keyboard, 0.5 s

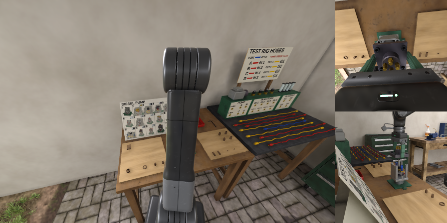R 129 511 563, 0 100 0, 97 0 25, 84. Base. Camera 700, 0 55 84, 100 0 0

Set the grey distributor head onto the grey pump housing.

> a7 s3 x10
